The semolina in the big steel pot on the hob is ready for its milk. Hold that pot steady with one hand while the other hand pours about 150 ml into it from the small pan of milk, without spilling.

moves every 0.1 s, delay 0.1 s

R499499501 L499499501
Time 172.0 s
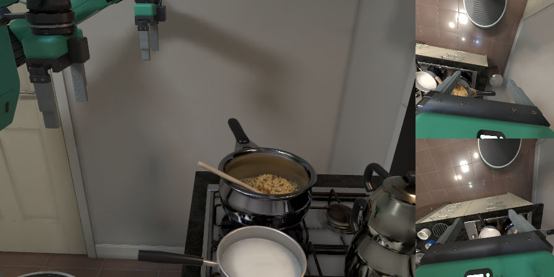C525 R441554388499600500505500600110e376511322 L462548485500600500505500600110e421508567

R500500501501502500500 L500500501500499500500
R501502500502505500500 L502502502499497500500
R503506499503511500500 L505504503499494500500
R506510499505517500500 L508506504499492501500
R509514499507522500500 L512509505498489502500
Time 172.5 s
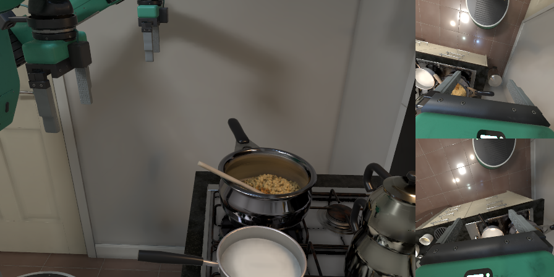C525 R443556387499600503516497599110e376512322 L464550485500600499499501600110e421508567

R511517498508526500500e498509495 L515512506498486502500
R513518497509529501500e498509495 L519514508497483502500
R513517497509530500500e497510494 L521515508497481502500
R513518497509530500500e497511494 L522517508497479502500
R514519497509529500500e497511494 L522518508497479502500
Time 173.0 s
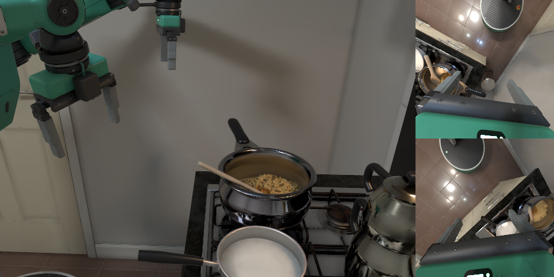C525 R449565386504598518561484577110e374518318 L474557488496600494470504595110e423513568

R515519496510529500500e497511495 L523518508497479502500
R515518497510530500500 L523518508497480502500
R515519497509530500500 L523519507497480502500
R515519497509530500500 L523519507497479502500
R515520496509530500500 L523520507497479502500e506511496
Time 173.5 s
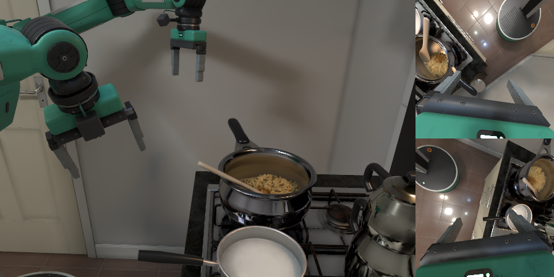C525 R458576383516594529592475530110e372523315 L487567492495599487436507577110e425519567

R516520495509529500500 L523520507496479502500e506510495
R516520495509529500500 L523519507496480502500
R516520495509530500500 L523520507497480502500
R516520496509530500500 L524521507497479502500
R516521495510530500500e505511499 L524521507497479502500
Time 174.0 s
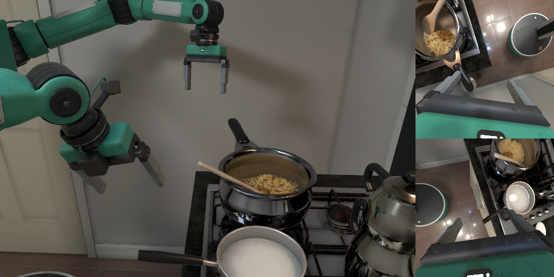C525 R467588380533589530593475474110e371528313 L500578495497598480412507547110e428525565

R516521495510530500500 L524521507497480502500
R517521494509529500500 L523521506497480502500
R517522494509529500500e512511503 L523522507497479502500
R517522494509530500500e513512503 L524523507497479502500
R516522494509530501500 L523521507497481501500
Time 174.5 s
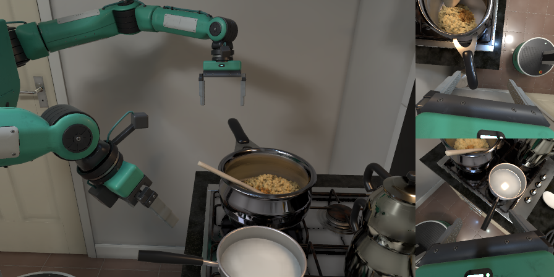C525 R476600377547585523565484426110e374533313 L513590498501596474401504510110e432533562

R517522494509530500500 L521519506497482501500
R515521494509528500500 L517516505498485501500
R513518495508524500500 L513514504498488501500
R509513496506518500500 L509509503498491501500
R506508498504512500500 L506506502499494500500
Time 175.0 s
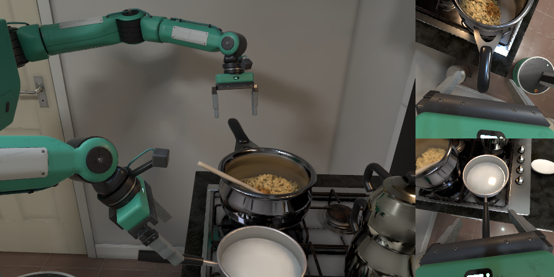C525 R485611373555583511523498403110e381537316 L523600500506595470402500481110e435540557

R502504499502507500500e510499506 L503502501500497500500
R500501500
R499499501500501500500 L498499502500499500500
L498500502
hold
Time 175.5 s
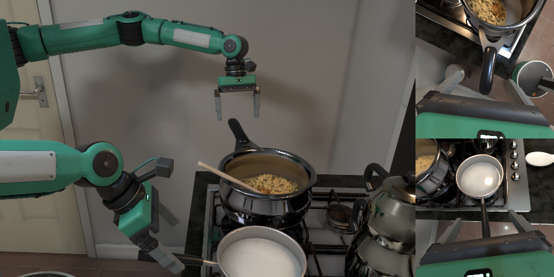C525 R486613373556583508514500401110e383538317 L525601500507595470403500477110e436541555

hold
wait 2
L498498501
R498498502 L497498501
L497498502
R498498501
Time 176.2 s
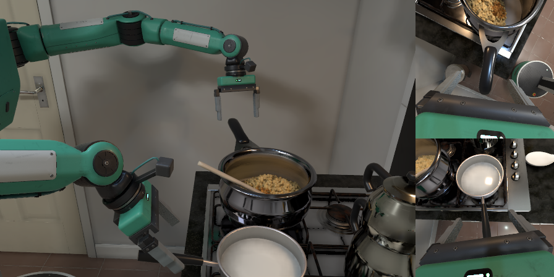C525 R486613373556583508514500401110e383538317 L525601500507595470403500477110e436541555

R498498501
hold
R499500501 L498500500
R501504502 L497505499e501502495
R504510503500501499460 L496512497500501500464e502506494
R510519504500501499460 L495521494e503512494
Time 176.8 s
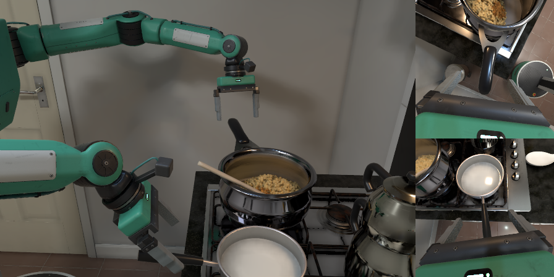C525 R486614373556583508514500401110e383538317 L524602500507595470403500477110e436541556

R514526505499501500460 L495529492e503515493
R516527505499500500473 L497532491499500500500
R516525504 L499528492499500499500
R512518502 L499522494
R507511502 L498515495
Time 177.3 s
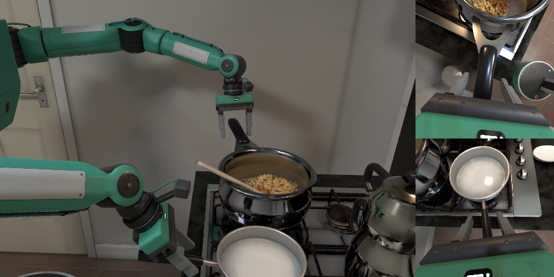C525 R494627375556583507513500401056e392542322 L523616496507595470403500478074e437548554

R502504501 L498507497
R500501501
R499499501 L499499501
R499499501500500500460 L499500501500500500460
R499499501500500500460 L499500501500500500460
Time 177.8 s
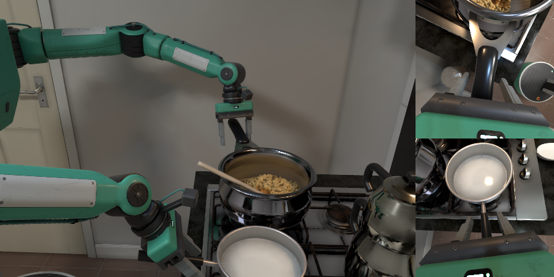C525 R496630375556583507513500401056e395544324 L523620494507595470403500478074e437550552

R499499501500500499460 L498499501500500500460
R499499501500500499467 L498498502500500500460
L498498501500500500490
L498498501500500500490
L498498501500500500490
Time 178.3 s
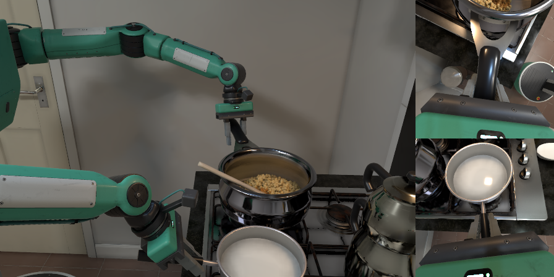C525 R496630375556582507513500401019e395544324 L524620494507595470403500478036e437550552

hold
hold
hold
hold
hold
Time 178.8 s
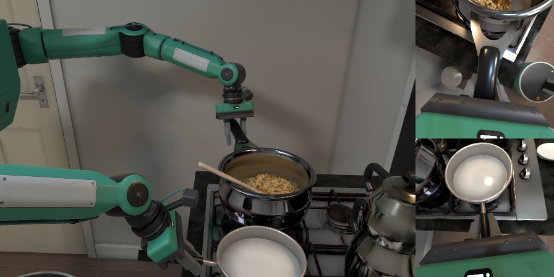C525 R496630375556582507513500401019e395544324 L524620494507595470403500478036e437550552

hold
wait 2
R499497501
R499495501501500498500
R499490501501500497500
R500484501501500495500e498496499
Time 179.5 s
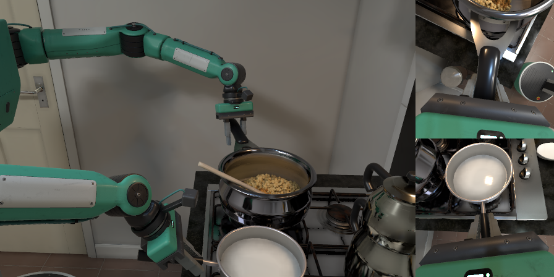C525 R496630375556583507513500401019e394544323 L524620494507595470403500478036e437550553

R501477501
R499473501500499495500
R499468502500497495500
R499466504500496496500
R499462505501496497500e495486499
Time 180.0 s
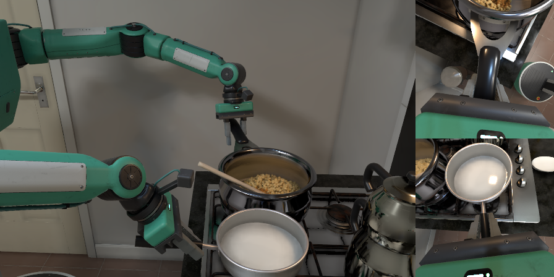C525 R496618376559580509516500401019e391540322 L524620494507595470403500478036e437550553

R499461506500496497500
R500460507500494497500
R500461508500493498500
R500462509501493497500
R500466511501492497500
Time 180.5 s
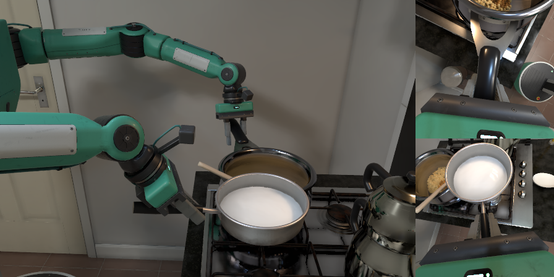C525 R496600379557581516527500404019e388533321 L524620494507595470403500478036e437550553

R500470512500491497500
R501474513500491497500
R502479514500490498500
R502483515501490498500e509496507
R502488516500490498500
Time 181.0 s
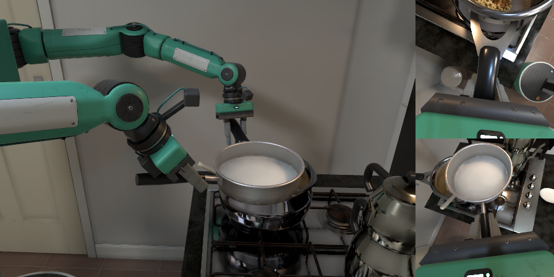C525 R497587385553581526544500410019e388531322 L524620494507595470403500478036e437550553

R502491517500490498500
R502494517500490499500
R503493516500491499500
R503494516500492499500
R503494516500492499500
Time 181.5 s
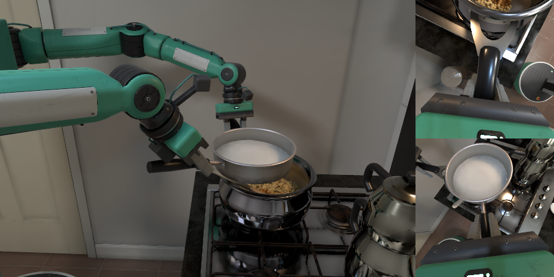C525 R500585394545582534561500421019e395530327 L524620494507595470403500478036e437550553

R502494515500492499500
R502493514500493499500
R502494513500495499500
R501495512500495500500
R500495510501496500500
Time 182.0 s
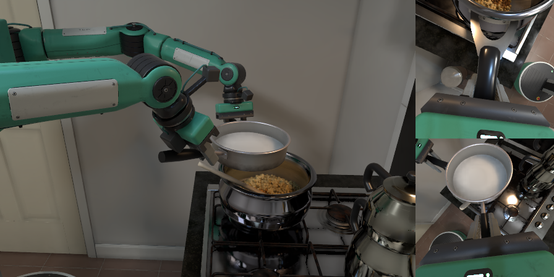C525 R501584400539584537570499428019e399530330 L524620494507595470403500478036e437550553

R500495509501497499500
R500495507501498498500
R500495505501498499500
R499496503
R498497503
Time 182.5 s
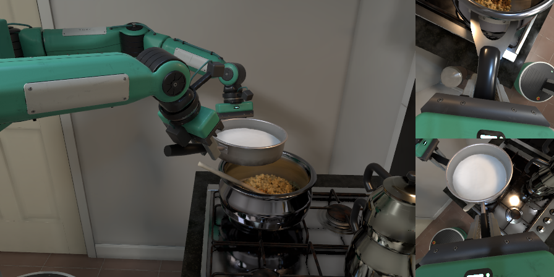C525 R502583404535585538573500432019e403530334 L524620494507595470403500478036e437550553

R498497502
hold
hold
hold
hold
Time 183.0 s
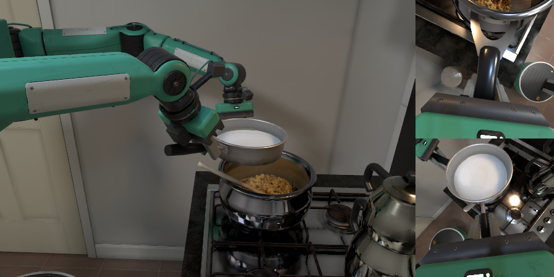C525 R502583404535585538573500432019e403530334 L524620494507595470403500478036e437550553

hold
R499497502501500499500
R499497502499500500500
R500497503498500502500
R501497504497500503500
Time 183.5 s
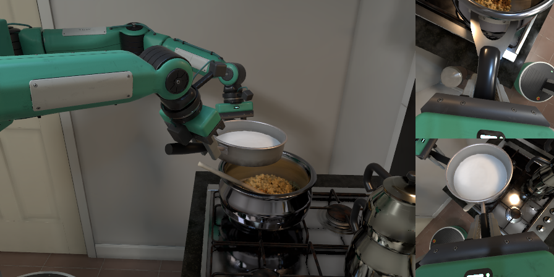C525 R502583404534587536573500432019e403529335 L524620494507595470403500478036e437550553

R502497505495500504500
R502497506494500505500
R502497506495500505500
R501496505496500504500
R501495504496500503500
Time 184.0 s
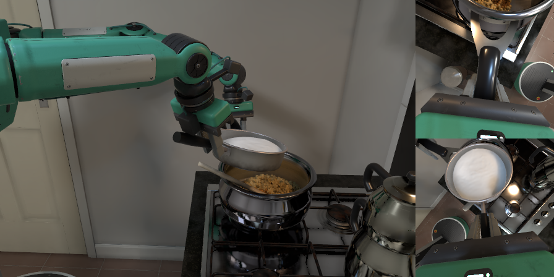C525 R504583406522595524573500432019e411525345 L524620494507595470403500478036e437550553

R502493504497500502500
R502493504498500501500
R501493504499500501500
R500493503499500501500
R501493504499500501500
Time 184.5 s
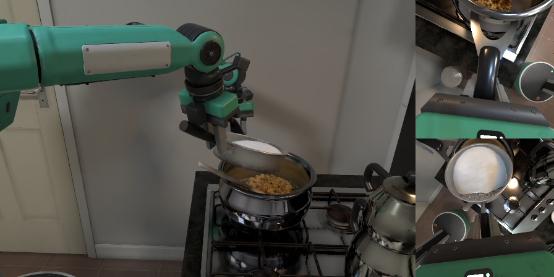C525 R505582408516597517573500432019e414523351 L524620494507595470403500478036e437550553

R501493504498500501500
R501493504498499501500
R501492503498500501500
R501493504499500501500
R501493504499500501500
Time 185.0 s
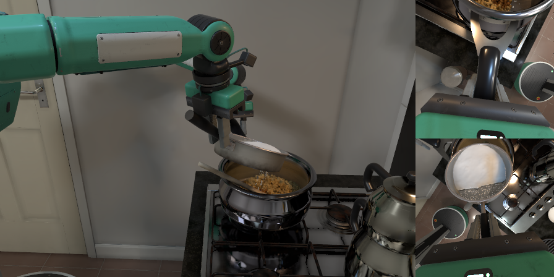C525 R507579409510599511573500432019e418521358 L524620494507595470403500478036e437550553

R500494503499500501500
R501493503498500501500
R501493503498500501500
R501493504498500501500
R500494504499500501500
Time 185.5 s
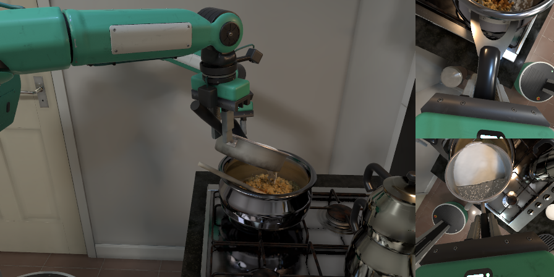C525 R508577410505600505573500432019e421520365 L524620494507595470403500478036e437550553

R500493504499500501500 L498498501
R501493503498500501500
R501494503498500501500
R500495503499500501500
R499496502
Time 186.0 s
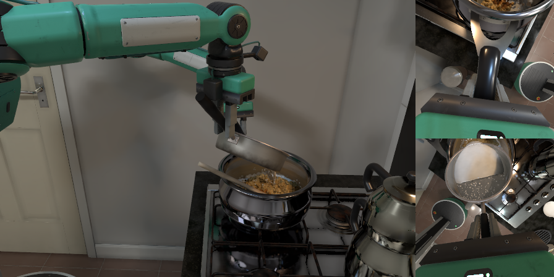C525 R509575412501600500573500432019e423520370 L524620494507595470403500478036e437550553

hold
R498497500501500499500
hold
hold
R499497501
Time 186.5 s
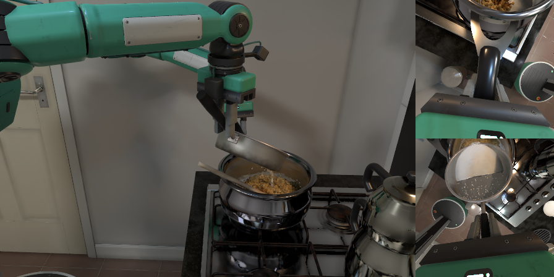C525 R509575412500600500574500432019e424520372 L524620494507595470403500478036e437550553

R498497500501500498500
R496498498504500496500
R494498495507500494500e495499484
R491499492509500492500e491500474
R490500491510500490500e487504466
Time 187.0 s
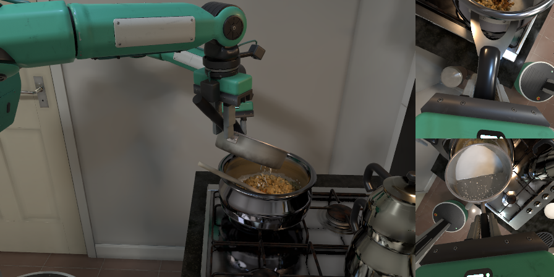C525 R508575410505600506574500432019e421519367 L524620494507595470403500478036e437550553

R490502490513500488500e485508460
R490504490514500488500e483512460
R491506491514500488500e484515464
R492507493512501488500e485517469
R494507492511501489500
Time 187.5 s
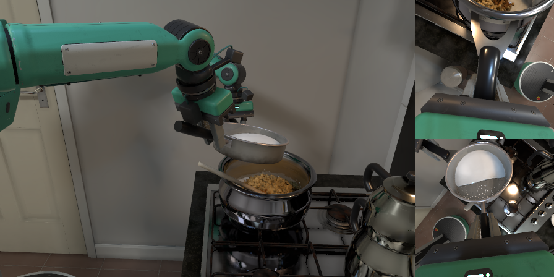C525 R504579405527592528573500432019e408524342 L524620494507595470403500478036e437550553

R495506491509501491500
R496506489507503494500
R495504488505505495500
R494503486505507496500
R493502483505508496500
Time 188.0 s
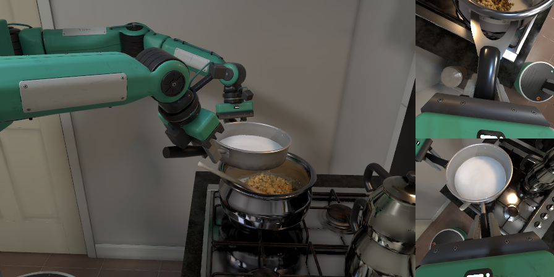C525 R502583400538585536569500428019e402528333 L524620494507595470403500478036e437550553

R493502481504510496500
R492502481503511495500
R492501482503512496500
R492501481503513497500
R493502481502514498500
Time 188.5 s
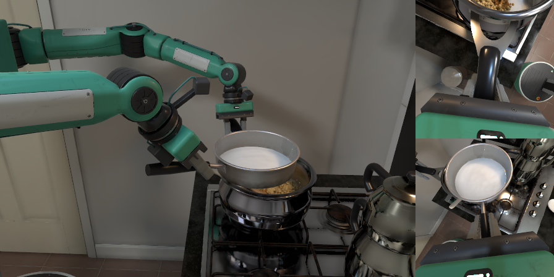C525 R499586389549581531553500415019e392530325 L524620494507595470403500478036e437550553

R493505483502514498500e494496497
R494511484501513499500e497496499
R495517486501513499500e500500500
R496525487501512499500e504506501
R496530489501511498500e506511501
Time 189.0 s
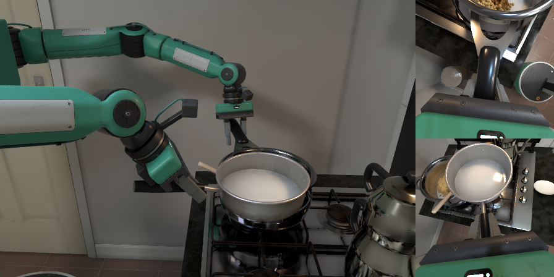C525 R497593380556581518528501404019e388528322 L524620494507595470403500478036e437550552

R497535491500509499500e509515502
R497538493500507499500e511514504
R498539495501505499500e512514505
R498539497501504498500e513519505
R498536499e510527502
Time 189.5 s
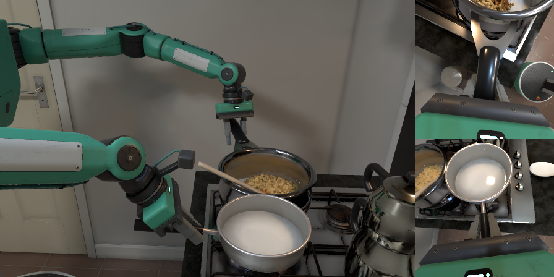C525 R496613376558581510514502401019e390534322 L524620494507595470403500478036e437550553

R498531500500501499500e509527502
R498525499e511520505
R499518500500500500500e509512505
R498512501e508508505
R498506501499500499500e506506504
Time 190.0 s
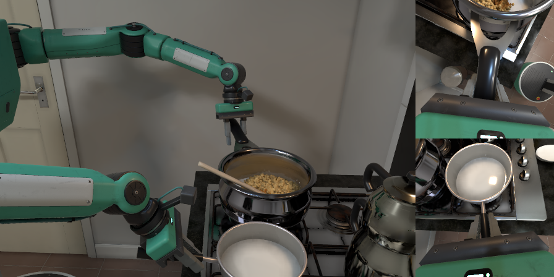C525 R496629375557582509513502401019e394544323 L524620494507595470403500478036e437550553

Re505504504
R499498501
hold
hold
R499499500499500500526 L498498501500501500525
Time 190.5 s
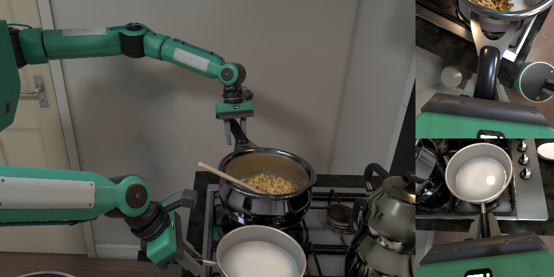C525 R496630375557582508513501401019e394545323 L524620494507595470403500478036e437550553

hold
L498498501500500500500
hold
R498499501500500500540 L499498502500500500540
R496495501500500500540 L498494503500500500540
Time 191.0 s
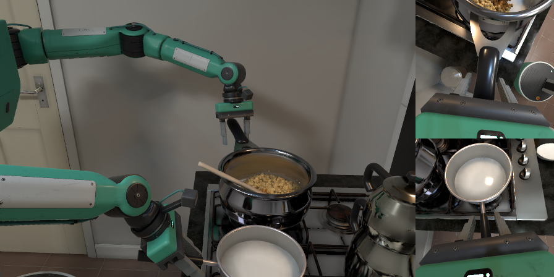C525 R496630375556582507513500401065e395544324 L523620494507595470402500478082e437550552

R492489500500500500540 L498487505500500500528
R486480499500501499525 L497478508e499490502
R481473498 L496470510e498485504
R477467498500500500500 L495462512e497482506
R475465498 L495459513e496480506
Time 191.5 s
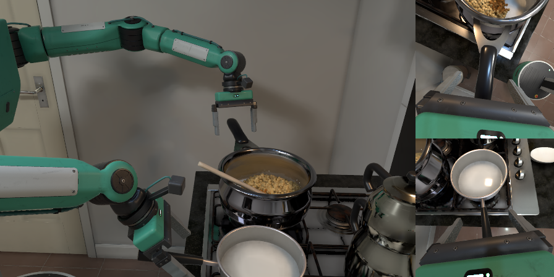C525 R490621374557582507512500401109e389542320 L523610498507595470402500478110e436545555

R477466498 L496461512e496484505
R480472498 L497468511e496487503
R486480499 L498477508e498492500
R491487500 L498485505
L498493503
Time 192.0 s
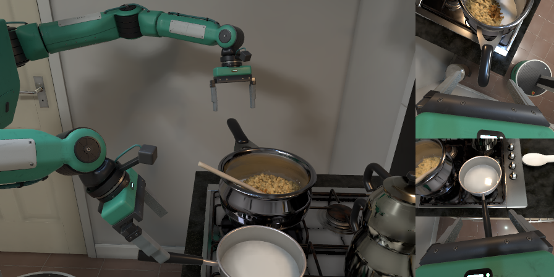C525 R480607373557582507512500401109e378537314 L521594503507595470402500478110e433536560

hold
R499499501
hold
hold
hold
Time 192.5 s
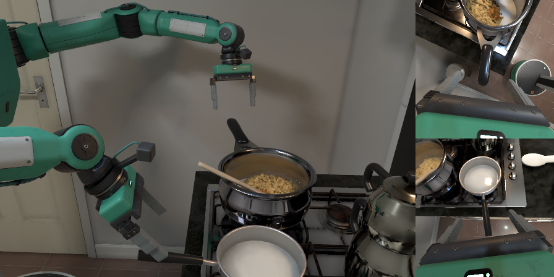C525 R480607373556582507512500401109e377537314 L521593503507595470402500478110e433535560

L499500501
hold
hold
hold
hold
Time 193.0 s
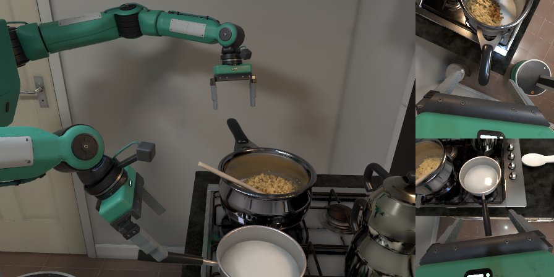C525 R480607373556582507512500401109e377537314 L522593503507595470402500478110e433536560

hold
hold
hold
hold
hold
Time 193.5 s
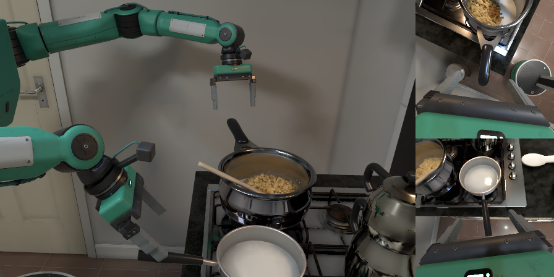C525 R480607373556582507512500401109e377537314 L522593503507595470402500478110e433536560

hold
hold
hold
hold
hold
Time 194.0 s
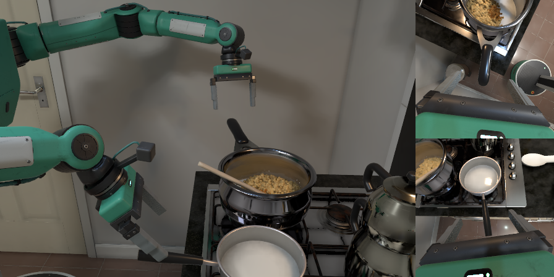C525 R480607373556582507513500401109e377537314 L522593503507595470402500478110e433536560

hold
hold
hold
hold
hold
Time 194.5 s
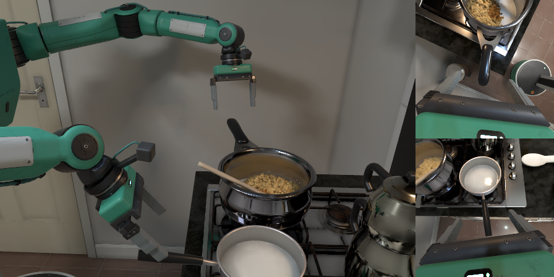C525 R480607373556582507513500401109e377537314 L522593503507595470402500478110e433536560

done
